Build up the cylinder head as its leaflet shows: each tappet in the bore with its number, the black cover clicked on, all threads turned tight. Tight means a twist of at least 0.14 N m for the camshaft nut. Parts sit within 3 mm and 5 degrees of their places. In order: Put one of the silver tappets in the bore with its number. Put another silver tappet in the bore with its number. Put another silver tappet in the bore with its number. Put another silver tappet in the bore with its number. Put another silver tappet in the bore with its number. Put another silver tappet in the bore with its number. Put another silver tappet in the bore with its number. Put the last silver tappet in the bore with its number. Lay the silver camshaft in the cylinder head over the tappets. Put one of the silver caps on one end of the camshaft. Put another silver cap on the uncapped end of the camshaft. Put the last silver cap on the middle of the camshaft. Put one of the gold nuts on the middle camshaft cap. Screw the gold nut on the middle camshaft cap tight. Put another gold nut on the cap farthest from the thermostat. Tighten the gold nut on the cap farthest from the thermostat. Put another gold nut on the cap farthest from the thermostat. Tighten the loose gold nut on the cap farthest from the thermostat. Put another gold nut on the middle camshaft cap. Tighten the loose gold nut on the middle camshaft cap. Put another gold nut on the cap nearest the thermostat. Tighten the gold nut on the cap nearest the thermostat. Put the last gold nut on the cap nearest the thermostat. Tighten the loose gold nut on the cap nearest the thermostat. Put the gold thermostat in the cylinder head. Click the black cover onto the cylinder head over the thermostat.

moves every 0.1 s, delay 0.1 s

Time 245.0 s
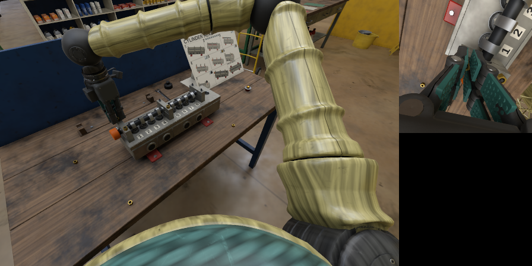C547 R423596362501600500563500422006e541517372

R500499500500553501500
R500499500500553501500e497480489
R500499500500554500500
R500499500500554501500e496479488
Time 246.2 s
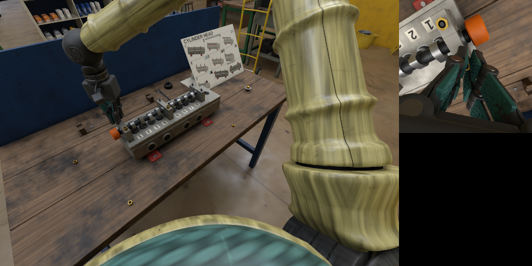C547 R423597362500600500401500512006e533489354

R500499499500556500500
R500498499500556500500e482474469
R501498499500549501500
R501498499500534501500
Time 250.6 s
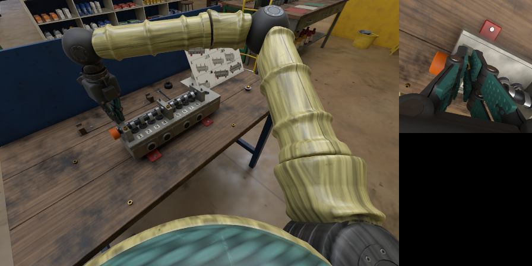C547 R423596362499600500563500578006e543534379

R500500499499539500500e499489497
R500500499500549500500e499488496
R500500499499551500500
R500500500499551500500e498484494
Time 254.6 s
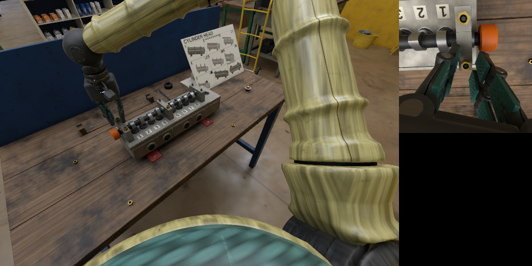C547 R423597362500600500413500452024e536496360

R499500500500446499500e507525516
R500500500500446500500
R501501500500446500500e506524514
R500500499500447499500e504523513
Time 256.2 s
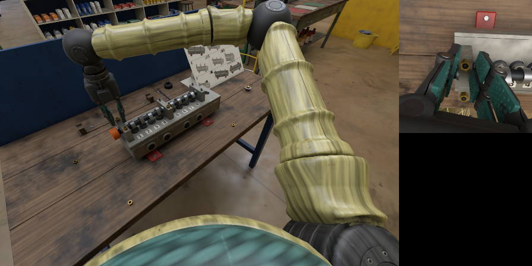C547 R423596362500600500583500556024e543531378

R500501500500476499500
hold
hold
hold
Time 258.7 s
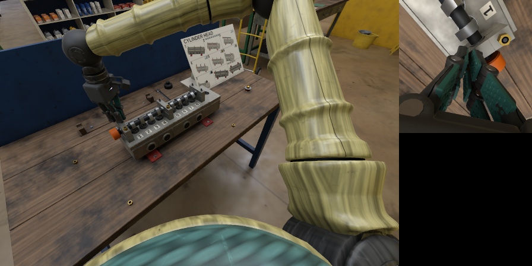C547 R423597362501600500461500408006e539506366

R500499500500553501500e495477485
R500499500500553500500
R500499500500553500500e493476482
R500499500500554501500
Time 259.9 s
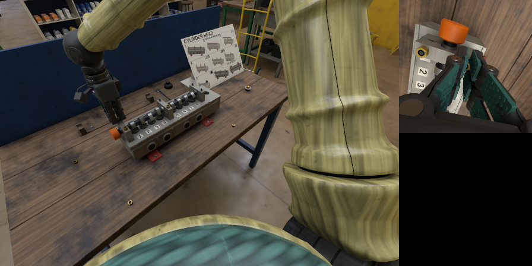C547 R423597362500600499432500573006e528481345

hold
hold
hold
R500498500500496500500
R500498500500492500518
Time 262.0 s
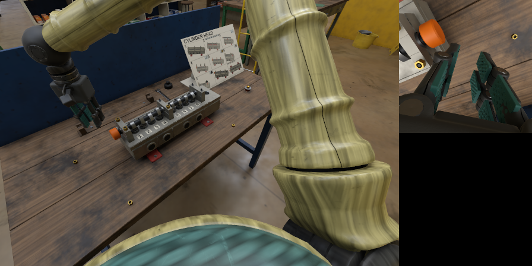C547 R404595354500600499401500485028e516497356

R477519490500469500500e479524510
R477519490500468500500e479525509
R477519490500468500500e479525508
R477520491500468501500e479525507
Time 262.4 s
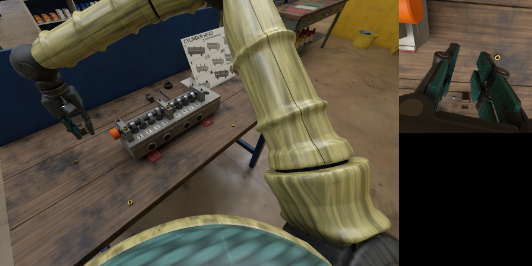C547 R394603349501600499420500440028e506508361

R477521490500468501500e478525506
R478521490501469500500e478525505
R478522490501468500500e477526504
R477524491500468500500e478527503
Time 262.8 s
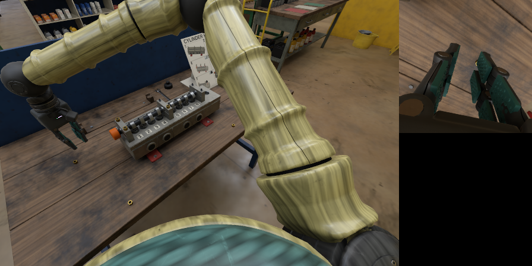C547 R385612346501600499452500412028e499516362

R478528491500469500503e478529502
R480529491500472501500e479528501
R487528493500481501500e485522501
R494524497501491501500e491515501
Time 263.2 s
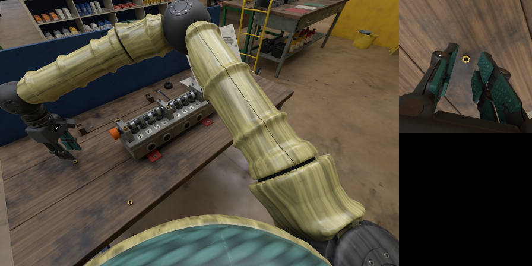C547 R376623342501600499496499400031e489529363

R498514499501497501500
hold
hold
hold
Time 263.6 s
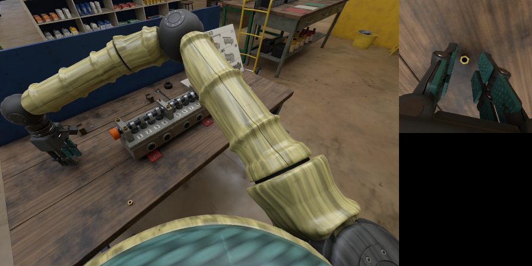C547 R374630341500600500505500400031e486533363

hold
R500506501500501500494
R500512501500501500491
R500513500
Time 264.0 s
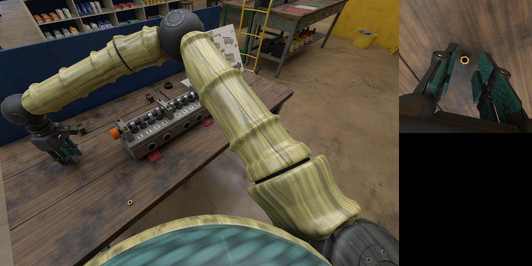C547 R374631341500600500504500400030e486533364

R500510500
R500505500
hold
hold
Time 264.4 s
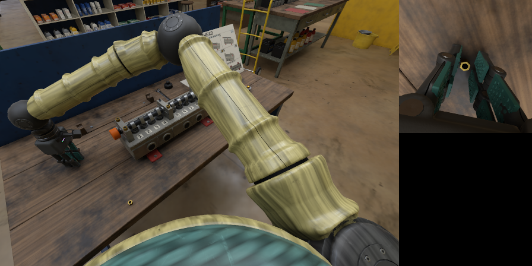C547 R374635341500600500504500400022e485535364

R500500500500500500478
hold
hold
hold
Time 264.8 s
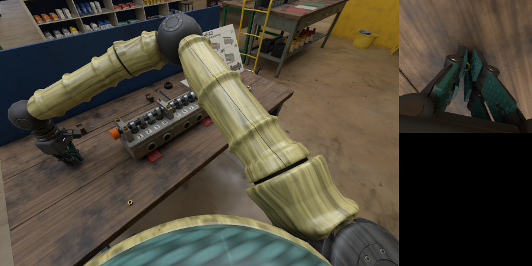C547 R374635341500600500504500400007e485535364

hold
hold
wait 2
R500490500e502497500
R500478500e506491500
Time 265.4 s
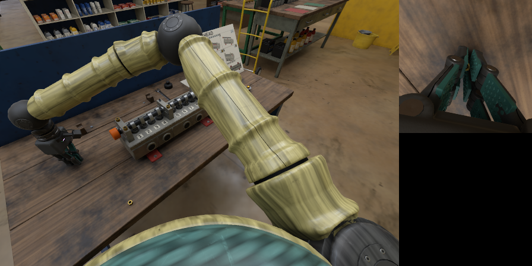C547 R374635341500600500504500400006e485535364

R501464500500499500500e507483498
R503455501500498500500e510478497
R510447505500493499500e519476500
R519445511500486499500e527478504
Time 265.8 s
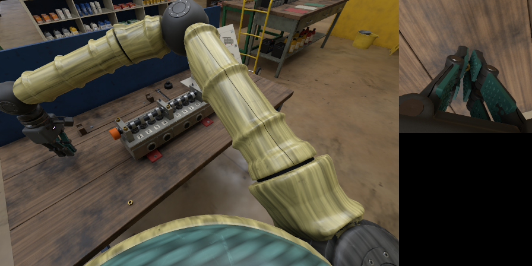C547 R375618342500600500507500400006e489528363

R530449518500478500500e538483510
R538458523500471499500e544491514
R542470526500467499500e547497516
R543480527500466499500e547502516
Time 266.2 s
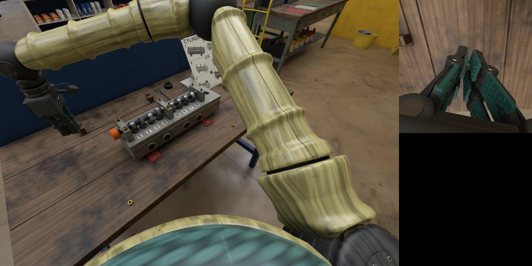C547 R389598350499600500542501409006e504521367

R544486527500466499500e547506515
R545489528500465498500e547509514
R545490528500465499500e547510512
R545491528500465499500e547511510
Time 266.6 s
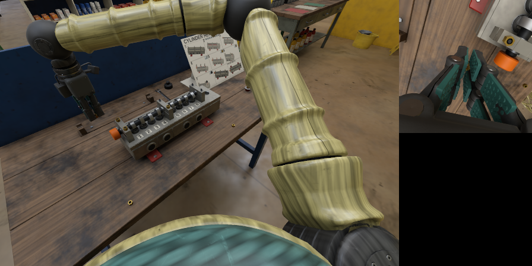C547 R408591362500600500581500442006e525523373

R545491528500466499500e546512508
R544491528500466499500e544511506
R544491527500466499500e543511504
R545491527501466499500e543512502
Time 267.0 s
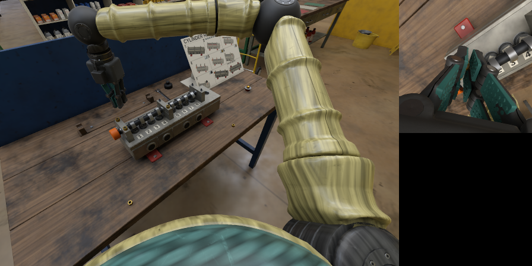C547 R430587376499600500600501497006e551529377

R545493527501466499500e542513501
R544497527500466499500e539514500
R541503526500467499500e538515499
R538511523500470499500e533518499
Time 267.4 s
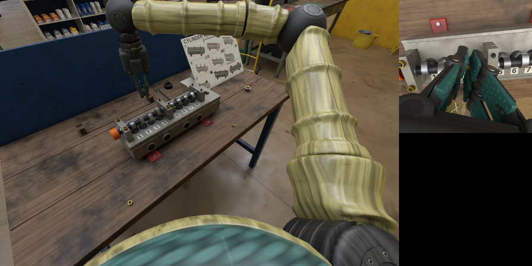C547 R447585386499600500591501541006e565533377

R524519515500481499500e521516500
R510523506500492499500e510512501
R501515501501497499500e502506501
hold
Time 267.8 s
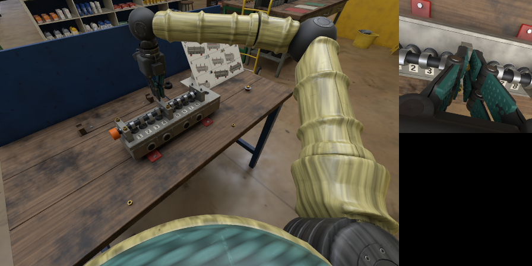C547 R456593392500600500579500562006e575540377

hold
hold
hold
R499501500
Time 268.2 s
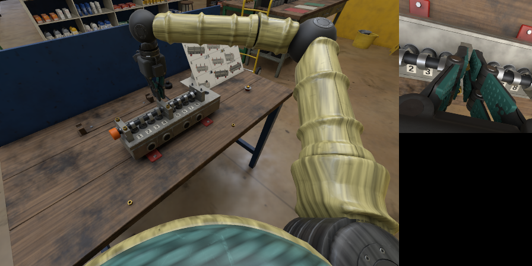C547 R456593392500600500578500562006e575540377

R500503501
R500504501
R500504500
R500503499
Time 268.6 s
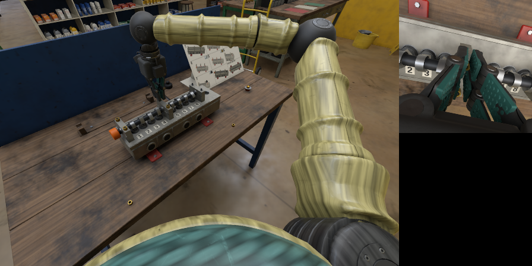C547 R456594392500600500579500562006e575540377

R500503499
R500504500
R500504500
R500502500
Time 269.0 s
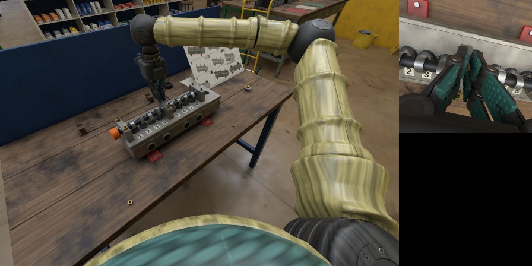C547 R456596392500600500578500562006e576541378

hold
hold
R500502500500522500500e501499500
R500502500500543501500
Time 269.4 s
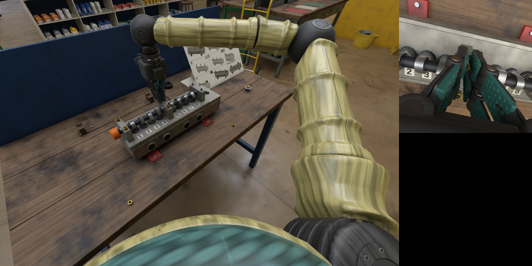C547 R456596392500600500586500551006e576541378

R500501500500550501500e500493498
R501501500500551500500
R501501500500552500500e500490497
R501501500500552501500
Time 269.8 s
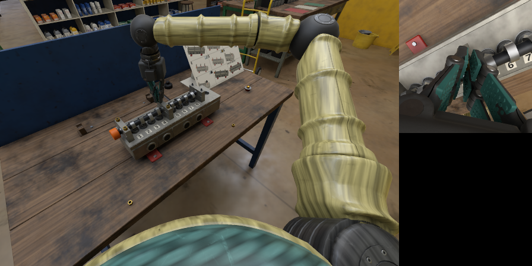C547 R456596392500600500599500488006e576538377

R500501501500552501500e500490497
R500501501500551500500e499492498
R500501501499551500500
R501501500499551501500e499491497
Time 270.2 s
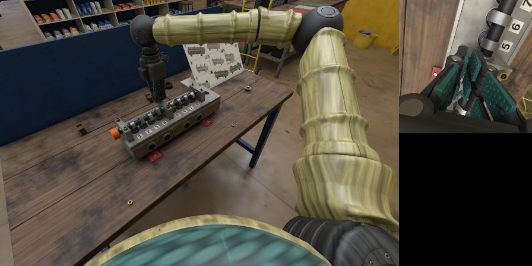C547 R456596392500600500563500422006e575534376

R501501500500552501500
R501501500500552500500e499489496
R501501500500552500500
R500501500500551501500e499488496
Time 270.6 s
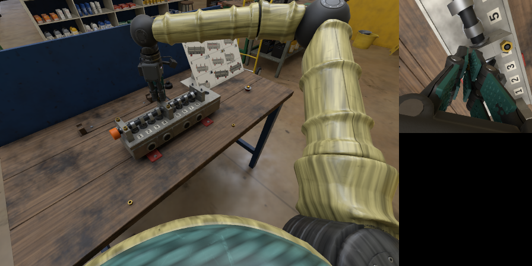C547 R456596392500600500480500402006e575527373

R501500500500551500500e499489496
R501500500500551501500
R501500500500552501500e499487495
R501500500500553501500
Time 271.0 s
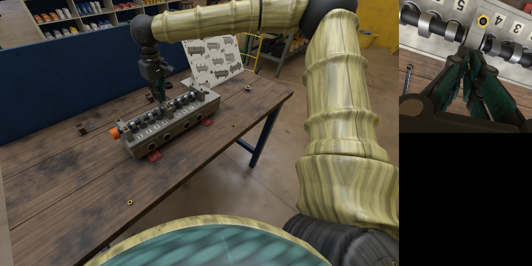C547 R456596392500600500417500444006e574522371

R501500500500553500500e497485494
R501500500500554500500
R501500500500554501500e496485493
R501500500500554501500
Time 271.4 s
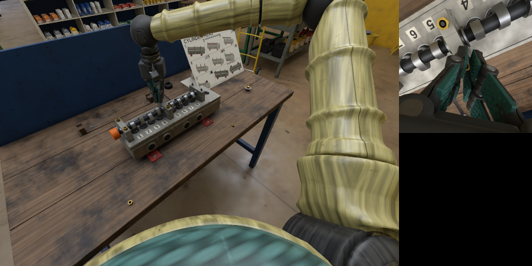C547 R456596392500600500401500511006e572516369

R501500500499553501500e495484493
R501500500499553500500e495484493
R501500500500550500500
R501500500500538500500e495487493
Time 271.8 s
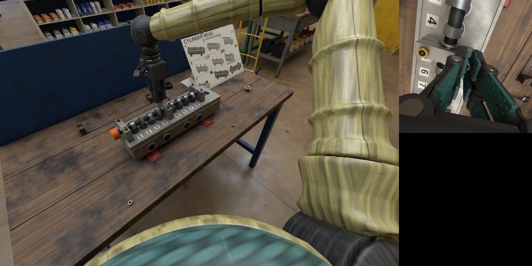C547 R456596392500600500439500579006e570509366

R501500500500523500518
R501499500500511500500
hold
hold
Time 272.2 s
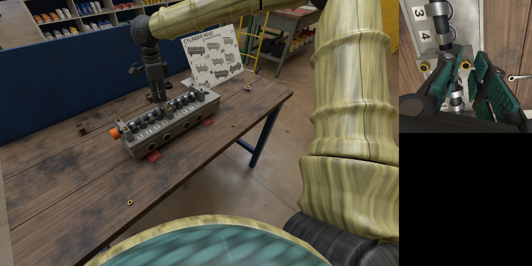C547 R456596392500600500466500594025e569505364

R499500500500495500500
R499500500500476500500e504510505
R500500500500457500500e507518509
R500500500500449500500e507520510
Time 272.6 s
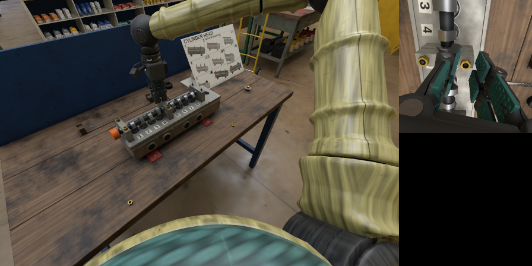C547 R456596392500600500443500582024e569506365

R500500500500448499500
R499500499500447499500e504517508
R499500499501447500500e505519508
R500501500500448500500e505517507
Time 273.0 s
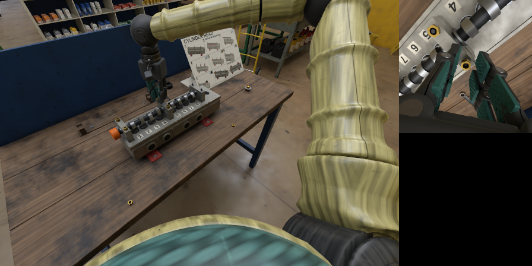C547 R456596392500600500401500517024e572514368

R500500500500448499500e503516507
R499500500501448499500
R499500499500448500500e502515506
R500499499500448500500
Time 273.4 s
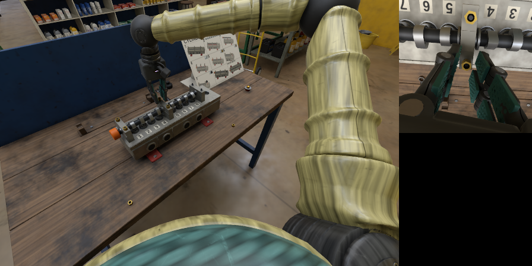C547 R456596392500600500419500442024e574521371

R501501500500448499500e503514505
R500500500501448499500
R499500500500448500500e502514505
R499499500500448500500e502515505
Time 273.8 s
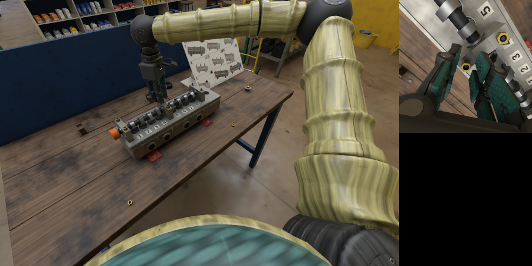C547 R456596392500600500495500400024e575528374

R500500500500448499500
R500500499501448499500e500512504
R499500499501447500500
R500501500500448500500e502511503
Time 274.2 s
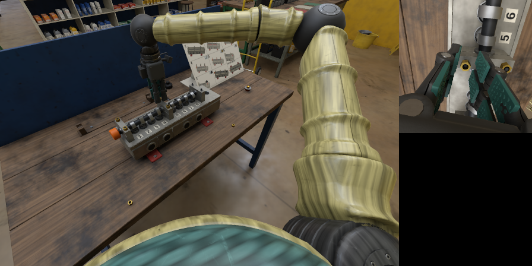C547 R456596392500600500568500426024e576534376

R500500500500448499500e502511503
R499500499500449499500
R499499499500450500500e501511503
R500499499500450500500
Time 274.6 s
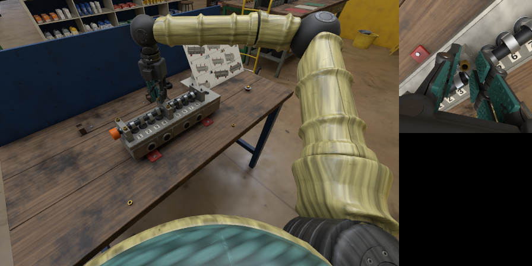C547 R456596392500600500600500495024e576538377

R501501500500450500500e501509502
R500500500501450500500e500512503
R499500500501450499500
R499500500500460499500e499506502
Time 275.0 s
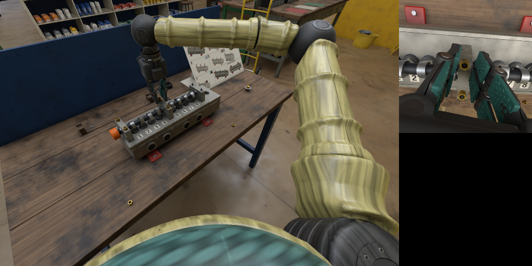C547 R456596392500600500581500558024e576542378

R499499499500480500500
R500500500500494500500
hold
hold
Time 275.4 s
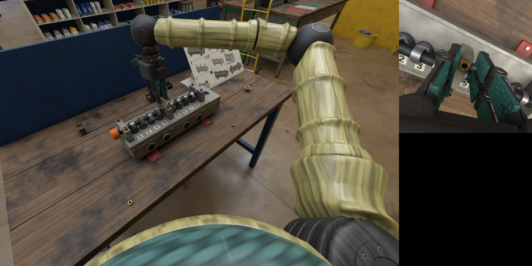C547 R456596392500600500562500578024e576543378

R500500499500501500476
hold
hold
hold
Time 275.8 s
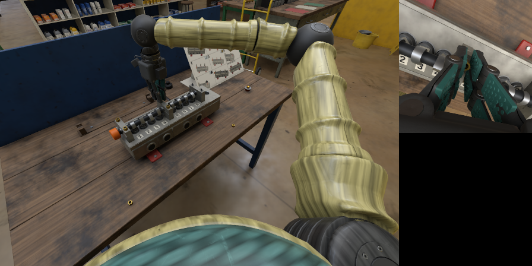C547 R456596392500600500563500578007e576543378

hold
hold
R500500500500510500500
R500500500500530500500e500496499
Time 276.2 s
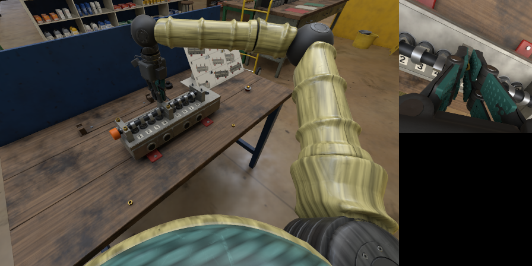C547 R456596392500600500564500577006e576543378

R500500500500545500500
R500500500500550500500e500492498
R500500500500551500500
R500500500500551500500e501490497
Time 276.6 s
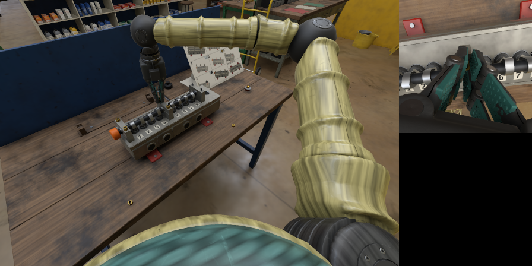C547 R456596392500600500598500521006e576540377

R501500500500551501500e501491497
R501500500500551501500e501491497
R500500500500551500500e501490497
R500500500500551500500e499490497
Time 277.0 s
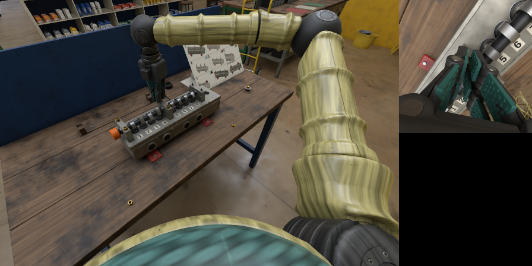C547 R456596392500600500584500447006e576536376

R500500500500551500500
R500500500500551500500e499489497
R500500500500551501500
R500500500500550501500e500489496
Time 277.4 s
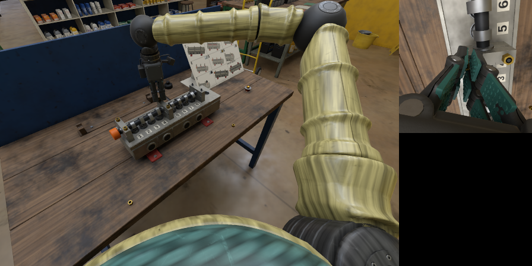C547 R456596392500600500523500403006e575531375

R500500500500551501500
R500500500500551501500e499489496
R500500500500551501500
R500500500500551501500e499488495
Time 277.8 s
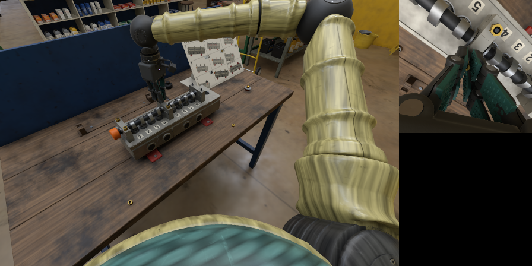C547 R456596392500600500448500414006e574526373

R500500500500551501500
R500500500500551501500e498487495
R500500500500552501500
R500500500500553501500e497485494
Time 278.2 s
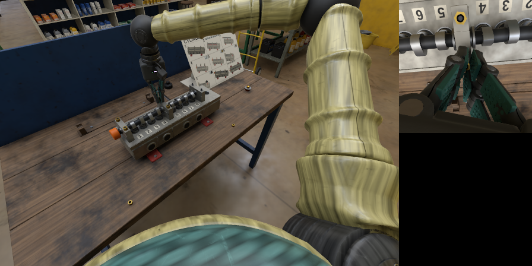C547 R456596392500600500401500485006e573518370

R500500500500553500500e497486494
R500500500500554501500
R500500500500553501500e496483492
R500500500500553501500
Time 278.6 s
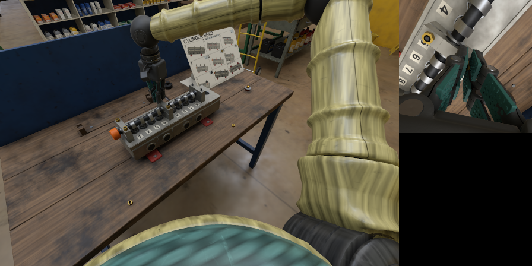C547 R456596392500600500415500553006e571513368

R500499500500548501500e495484492
R500499500500535500500
R500499500500520500518
R500499500500509500500
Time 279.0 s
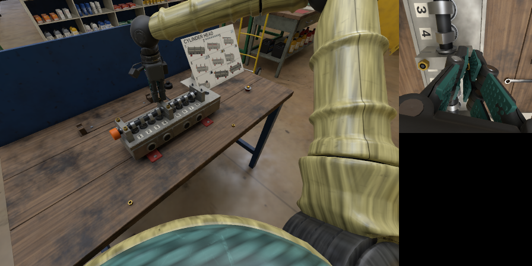C547 R456596392500600500461500592006e569506364

hold
R500500500
R500500500500491500500e503507503
R500500499500471500500
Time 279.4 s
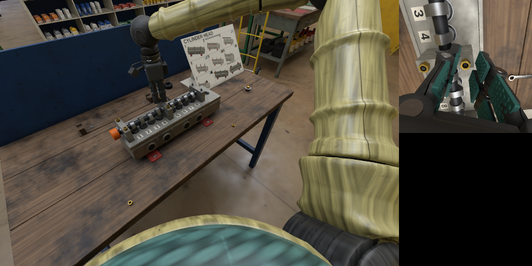C547 R456596392500600500461500592024e569506364

R500500500500455500500e507518509
R499500500500449500500
R499500500500447500500e506519509
R500500499500447499500e505519509
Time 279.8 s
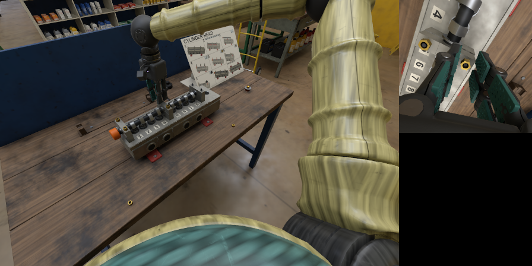C547 R456596392500600500414500551024e571511367

R500501499500448499500
R500500500501448500500e504516506
R499500500501448500500
R500500500500448499500e503515506
